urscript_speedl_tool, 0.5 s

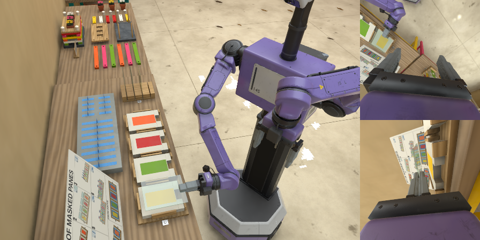R 33 1017 689, -97 1 -23, 1 100 0, 2. L 281 630 554, 0 100 0, 72 0 -70, 94. Base. Camera 1054, 2 68 73, 100 -2 0

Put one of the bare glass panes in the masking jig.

speedl(in_tool([0.003, 0.038, 0.019, -0.07, 0.00, -0.10]), a=5) # right
rq_move(255) # right
speedl(in_tool([0.000, 0.000, 0.000, 0.00, 0.00, 0.00]), a=5) # left
rq_move(0) # left
set_base([0.000, 0.000, 0.000])
